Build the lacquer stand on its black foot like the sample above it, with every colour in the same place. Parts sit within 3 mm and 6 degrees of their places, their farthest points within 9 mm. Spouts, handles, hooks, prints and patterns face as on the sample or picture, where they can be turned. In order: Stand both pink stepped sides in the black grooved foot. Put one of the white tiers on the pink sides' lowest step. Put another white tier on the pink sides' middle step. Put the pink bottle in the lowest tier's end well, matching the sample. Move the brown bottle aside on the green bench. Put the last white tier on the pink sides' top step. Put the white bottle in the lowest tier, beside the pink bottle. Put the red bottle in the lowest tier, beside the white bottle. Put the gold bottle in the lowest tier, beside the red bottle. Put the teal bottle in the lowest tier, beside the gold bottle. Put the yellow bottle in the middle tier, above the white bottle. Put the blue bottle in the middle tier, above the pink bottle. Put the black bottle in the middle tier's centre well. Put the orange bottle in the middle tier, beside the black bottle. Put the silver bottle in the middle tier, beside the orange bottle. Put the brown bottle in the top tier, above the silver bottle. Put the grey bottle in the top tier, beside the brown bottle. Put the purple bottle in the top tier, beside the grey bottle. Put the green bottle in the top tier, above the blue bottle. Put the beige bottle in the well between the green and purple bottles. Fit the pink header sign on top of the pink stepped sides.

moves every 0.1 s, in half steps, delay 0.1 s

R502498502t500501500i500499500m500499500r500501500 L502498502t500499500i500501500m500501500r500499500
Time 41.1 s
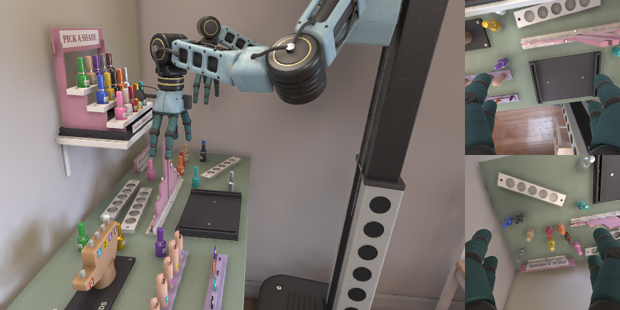C521 R482550522500600500476500403112t519434631i519566631m481566631r481434631e552518541 L467561432500600500524500597112t519566631i519434631m481434631r481566631e529508387

R506502498492500500500t500512500i500488500m500488500r500512500 L508492506500504502500t500488500i500512500m500512500r500488500
R508508492480500497500 L515482515502512504500t500488500i500512500m500512500r500488500
R517518483460502496500t500511499i500489499m500489499r500511499 L534482534503526510500t500489500i500511500m500511500r500489500
R524528473440504493500t500511499i500490499m500490499r500510499 L557492559507544516500t500489500i500511500m500511500r500489500
R530534470428506496500t500512500i500489500m500489500r500511500 L576508578509560523500t500489500i500511500m500511500r500489500
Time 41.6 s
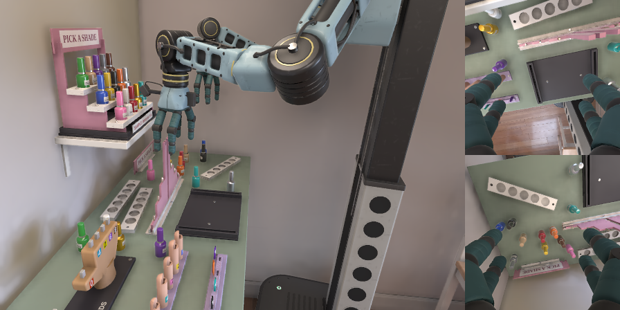C521 R483552520502599487476488404089t519448631i519553631m481553631r481447631e553519541 L469559435497600501532500595090t519553631i519446631m481446631r481554631e530508386

R534538470422508506500t500513500i500488500m500488500r500512500 L587516591513570525500t500489500i500511500m500511500r500489500
R535534480433506524500t500513500i500488500m500488500r500512500 L591522595517576523500t500489500i500511500m500511500r500489500
R534526494451504545500t500512500i500488500m500488500r500512500 L591524597521578521500t500489500i500511500m500511500r500489500
R533516510477500561500t500512500i500488500m500488500r500512500e625534491 L591524595523578519500t500489500i500511500m500511500r500489500
R535508524502500572500t500512500i500488500m500488500r500512500e635526494 L591524595527578518500t500488500i500512500m500512500r500488500
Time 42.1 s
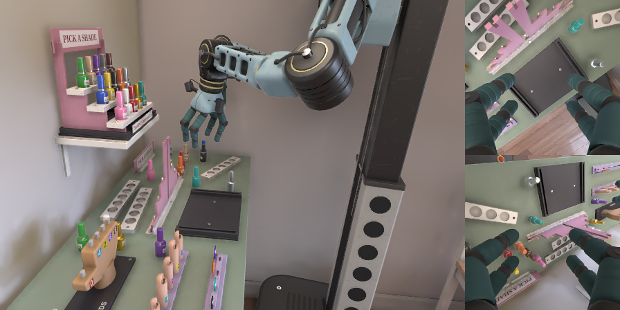C521 R489558514490583445479444420052t519468631i519536631m481536631r481464631e567526539 L485563453485598516573501569056t519535631i519463632m481463632r481537632e537509383

R548506533522502563500t500505500i500488500m500488500r500512500 L591526595529578516500t500488500i500512500m500512500r500488500
R568508538540508544500t500505500i500495500m500495500r500505500 L589526595529578512500t500494499i500511499m500511499r500489499
R590510535547510517500t500503500i500495500m500495500r500505500 L587526597529578510500t500496499i500506499m500506499r500494499
R604516532551514489500t500503499i500495499m500495499r500505499e590492497 L585526597532578506500t500498499
R611520528548514465500t500509498i500485496m500485496r500515496e554492495 L581528593532574502500t500494499i500507498m500507498r500493498
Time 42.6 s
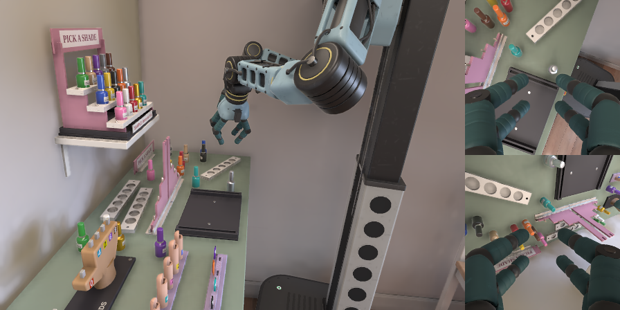C521 R500560521461584462493457410030t519478631i519524631m481524631r481476631e594529539 L503568473491591541598500521029t519522631i519477631m481477631r481523631e542511382

R609526522547514451500t500504500i500494499m500494499r500506499e524496493 L575530588530570500500t500501500i500501500m500501500r500499500
R603536520543512444500t500508498i500489497m500489497r500511497e504500496 L560532572524558499500t500496499i500508498m500508498r500492498
R595554517541508444500t500496501i500505502m500505502r500495502 L543536551518542499500t500502501i500499501m500499501r500501501
R575564514533506454500 L524530529510524499500
R552566509522504467500 L513520515
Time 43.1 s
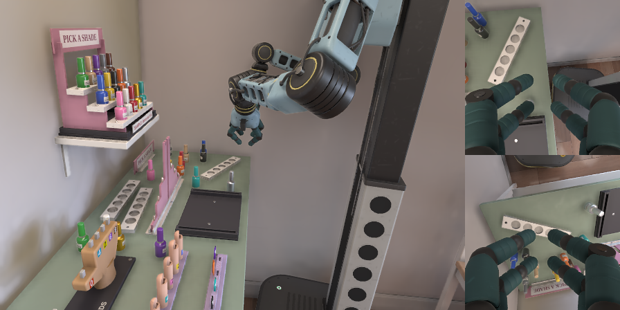C521 R521568526489599492478490403016t519483630i519515630m481515630r481485630e602528538 L516575488511583555598500480022t519520631i519481630m481481630r481519630e540515389

R530552504513502481500i500504501m500504501r500496501
hold
hold
hold
hold
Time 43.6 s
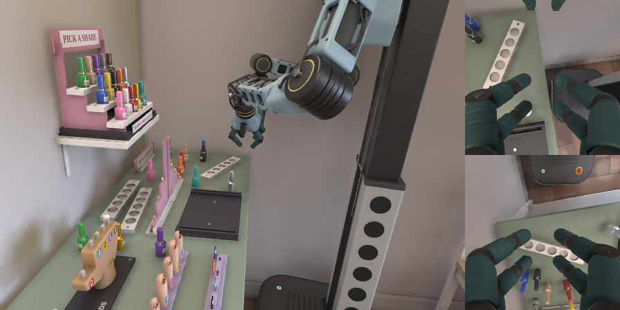C521 R526576527500600500476500403025t519480631i519521631m481521631r481479631e601528538 L517576490513582556597500477026t519521631i519479631m481479631r481521631e540516390

hold
R502500500
hold
R504500500 L504498500
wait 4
B501503501
B505510503
B511520506
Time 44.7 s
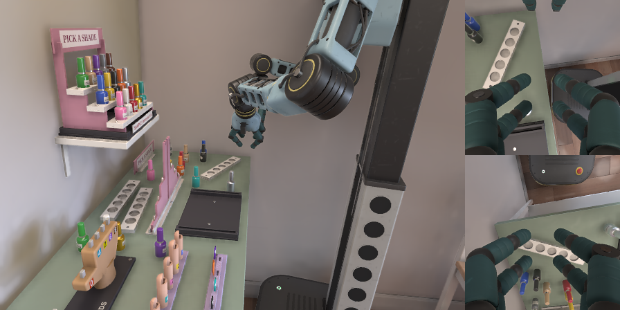C521 R526576526500600500477500403025t519480631i519521631m481521631r481479631e601528538 L517576489513582556597500477026t519521631i519479631m481479631r481521631e540516390

B516531510
B520540513
B523547515
B526553516
B528557517
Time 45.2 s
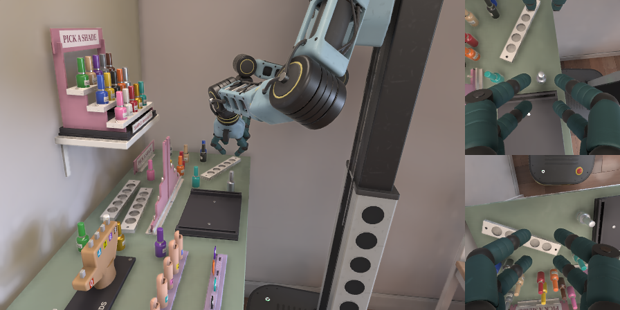C521 R509576506500600500481500402025t519480631i519521631m481521631r481479631e586528523 L502576468510582556598500482026t519521631i519479631m481479631r481521631e530516373

B529559518
L502500498 B529559519
B528557518
B527554516
B524548515
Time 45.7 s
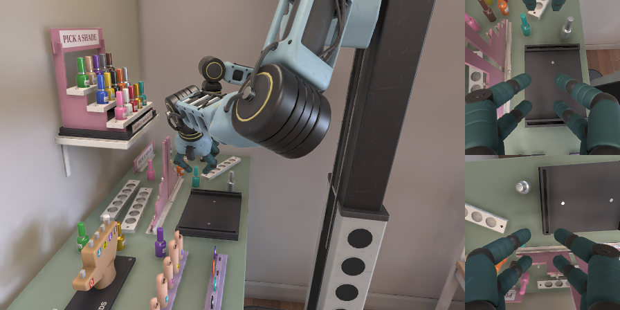C521 R485576472500600500487501401025t519480631i519521631m481521631r481479631e561528496 L481576435507582557599500488026t519521631i519479631m481479631r481521631e516516342

B520541513
B516532510
B512523507
B507513504
hold
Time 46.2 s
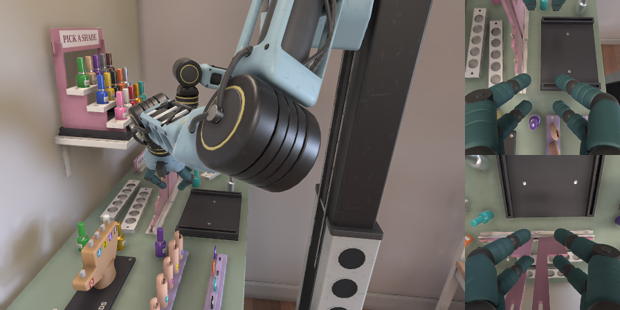C521 R473576452500600501491501400025t519480631i519521631m481521631r481479631e546528476 L469576414504582557600500492026t519521631i519479631m481479631r481521631e507516320

hold
hold
hold
hold
E499499
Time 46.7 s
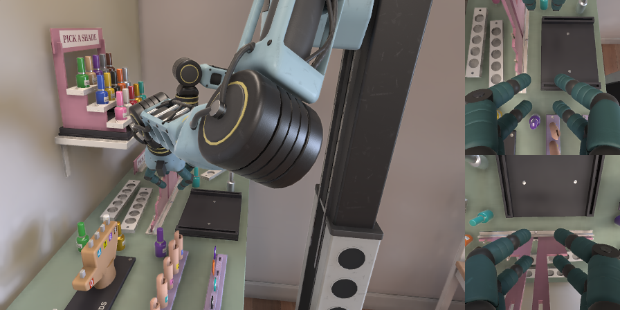C521 R473576453500600500491500400025t519480631i519521631m481521631r481479631e545528476 L470576415504582557600500492026t519521631i519479631m481479631r481521631e507516320

E484492
E456478
E427463
E411454
E417457
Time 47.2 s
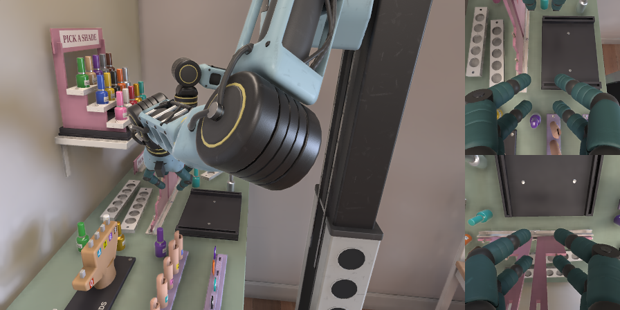C521 R473576452500600500491500400025t519480631i519521631m481521631r481479631e545528476 L470576414504582557600500492026t519521631i519479631m481479631r481521631e507516320

E443471
hold
hold
hold
hold
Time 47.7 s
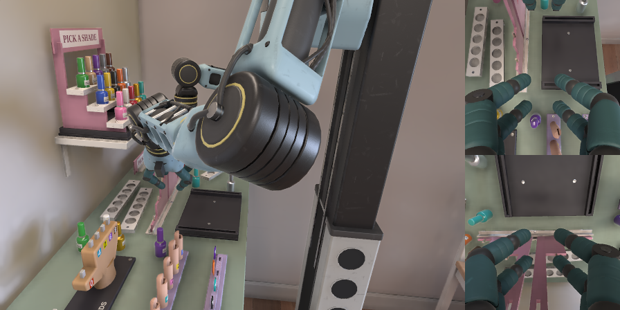C521 R473576452500600500491500400025t519480631i519521631m481521631r481479631e545528476 L469576414504582557600500492026t519521631i519479631m481479631r481521631e507516320

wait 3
Le486492493
Le470482487
Le457472484
hold
hold
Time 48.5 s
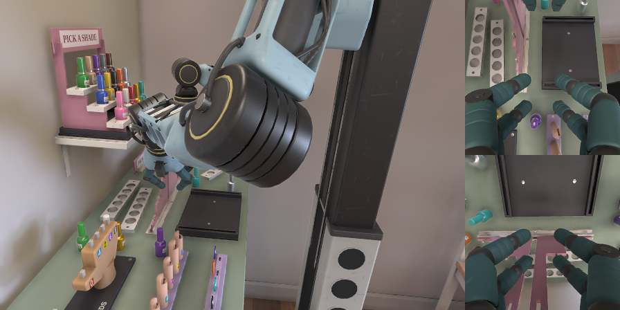C521 R473576452500600500491500400025t519480631i519521631m481521631r481479631e545528476 L469576414504582557600500492026t519521631i519479631m481479631r481521631e503514318

hold
hold
hold
hold
R502500501500498502500 L501502504
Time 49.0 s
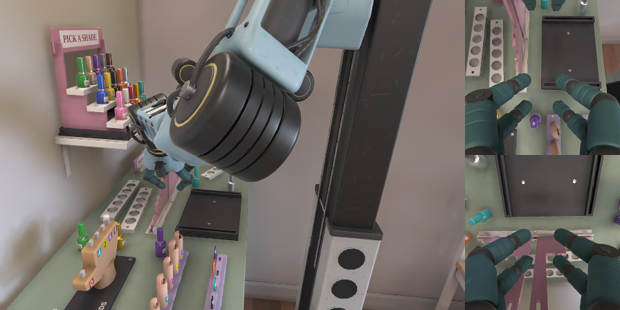C521 R473576452500600500491500400025t519480631i519521631m481521631r481479631e545528476 L470576414504582557600500492026t519521631i519479631m481479631r481521631e501512317

R504500509504484507500 L492516518502500500500
R505502521505468513500 L480534538503502497500
R504512552508448523500 L457558560508502498500e467530570
R498526585507434529500 L437574579510500500500
R491542615503434530500 L433578596
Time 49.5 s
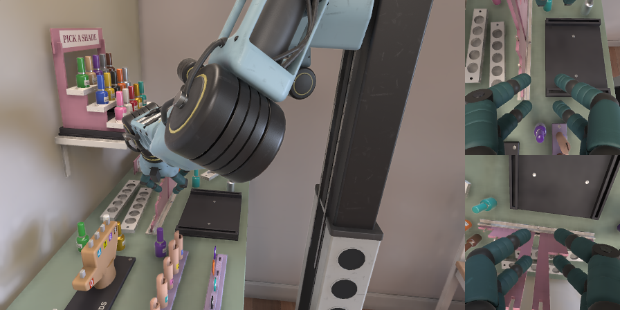C521 R473577457492600503510504401025t519480631i519521631m481521631r481479631e548527481 L465583420506580559600499491026t519521631i519479631m481479631r481521631e499515323

R482550632500436527500 L445574606499498502500
R473552626495430522500e506452620 L469568594493498504500
R466550605493416514500e478452612 L488564571490500502500
R460540563490398509500e443460598 L499560539492500502500
R455530525490384502500e414470578 L502554516
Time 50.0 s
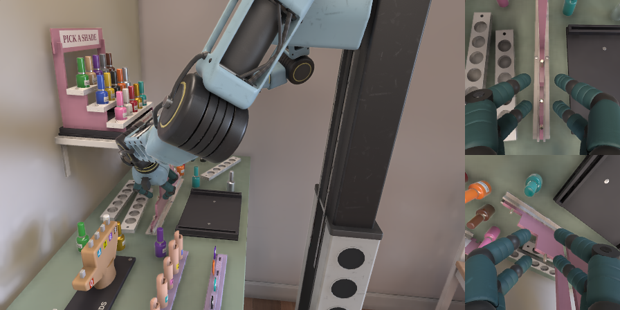C521 R468588480478597492557506418025t519479631i519521631m481521631r481479631e552519506 L456597438505581558600499492026t519521631i519479631m481479631r481521631e492521346

R455526492491376496500e395486550 L503540503
R459528473494378493500e387500519
R468544469496402493500
R479558474497434495500
R492564483499464496500
